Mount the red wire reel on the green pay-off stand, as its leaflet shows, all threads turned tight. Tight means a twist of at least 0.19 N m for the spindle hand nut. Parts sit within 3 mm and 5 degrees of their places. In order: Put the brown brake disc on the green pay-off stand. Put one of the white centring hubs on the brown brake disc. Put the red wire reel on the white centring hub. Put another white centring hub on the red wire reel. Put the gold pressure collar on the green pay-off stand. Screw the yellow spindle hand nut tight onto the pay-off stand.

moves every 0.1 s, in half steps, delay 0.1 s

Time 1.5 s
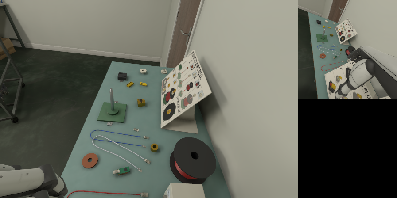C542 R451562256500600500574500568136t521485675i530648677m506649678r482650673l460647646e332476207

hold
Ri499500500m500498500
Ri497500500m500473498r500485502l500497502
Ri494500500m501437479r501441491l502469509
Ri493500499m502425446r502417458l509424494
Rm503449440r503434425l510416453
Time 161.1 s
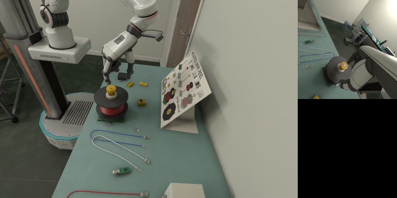C542 R471592387499600502419500441049t522518677i521615678m509562605r486557592l470556583e413499464

R468506475499490498500
R478514484499494498500
R489520494497496500500
R496524501
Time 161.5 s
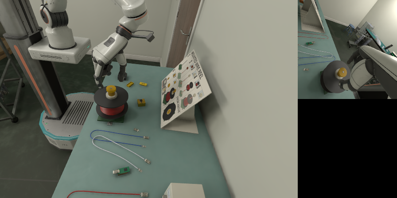C542 R465594382501600501424501434050t522518677i521616678m509562605r486557594l469555585e407496464

R498522501
R497522503
R498520501
R498514501
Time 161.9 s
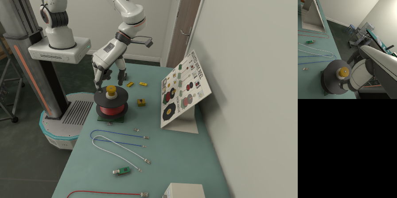C542 R465600382500600500425500434050t522518677i521616678m509562605r486557594l469555585e408497464

hold
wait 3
Rt500503498i500496498
R498500501t500507491i500495496
R497504503i500493491
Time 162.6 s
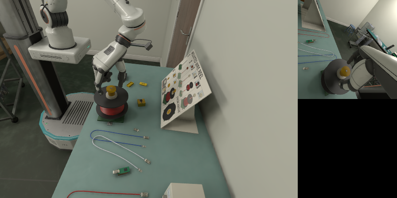C542 R465602382500600500425500434048t522519676i521614677m509562605r486557594l469555585e409497463

R497508503t500501499i500495491
R497510503t500496507i500496491
R497512503t500500501i501496491
R497512503t500502497i502496491
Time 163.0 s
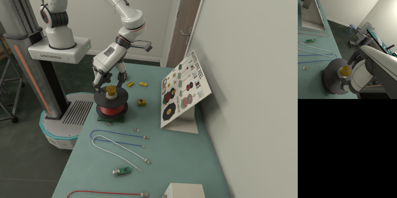C542 R465603382500600500425500434040t522522673i522605666m509562605r486557594l469555585e409497463

R497512503t500505489i502496494
R498510504t500505489i501496497
R498506504t500504490i500496499
R498502501t501504491i500495500
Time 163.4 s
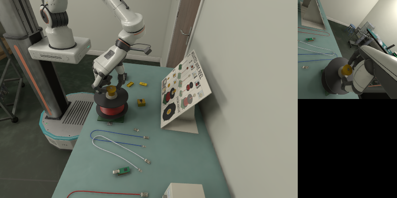C542 R464606382500600500425500434032t522528664i524600657m509562605r486557594l469555585e410498463

Rt501504494i500495500
Rt501503497i500501500
Rt501503499
Rt501503500i500501500
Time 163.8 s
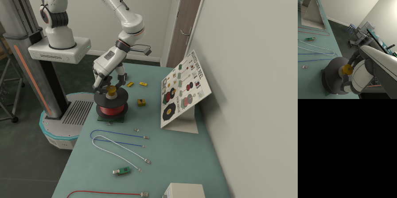C542 R464607382500600500425500434025t523533655i524596657m509562605r486557594l469555585e410498462

R497498503500502500500t501505500
R497498503500508500500t501506500
R498498501500516500500t500503499i500497499
R498498501500522500500t500508497i501491497m500500496r499501497l501501497
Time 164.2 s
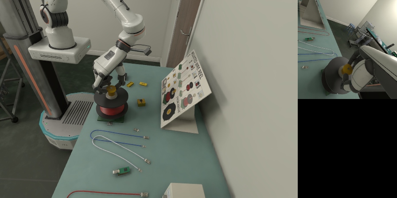C542 R464607382500600500423500436022t524537655i524598657m509562605r486557594l469555585e410499462

R498498501500526500500t502514495i503485494m500499495r500500496l501501496
R498498501500532500500m500500495r500500496
R497498503500536500500t504516495i502485494m500500495r500500496l501501496
R498498504500538500500m500500496r500500496
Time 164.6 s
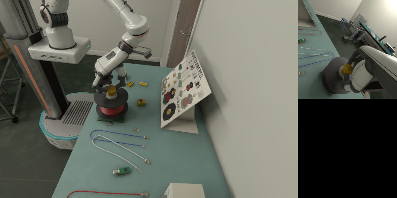C542 R465607382500600500412500452020t521537654i525596656m509562601r486557590l470556581e414503459

R498498504502536499500t505516494m500500496r500501496l501501497
R498498507502528499500m500500496r500501496l500501497
R498498504500518500500t504514495m500500496r500501496l500501497
R498496501500514500500m500500496r499501496l500501497
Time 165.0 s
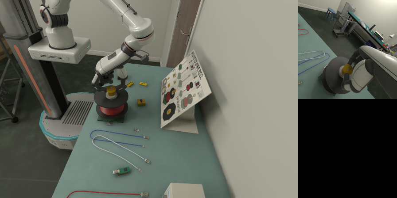C542 R465607382501600500403501474018t522539654i524595656m509562595r486558585l470558577e417509455

R498496501500514500500
R498496501500514500500t505514495m500501497r499502498l500501498
R498496501500514500500
R498498501500524500500
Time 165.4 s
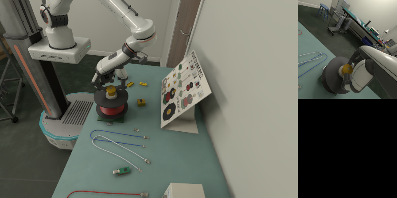C542 R465607382500600500401500484018t521539654i524595656m509563590r486559581l469559574e418512453

R500498503500532500500m500501499r500502498l500500499
R500498503500528500500
R500498503500520500500
R497498503500496500500
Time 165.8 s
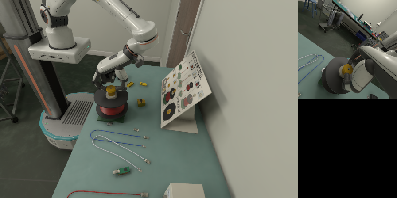C542 R465607382500600500400500502019t520539654i525595656m509564589r486561579l469559572e420517450

hold
hold
Rt507514495
hold
Rt505509497i501491497
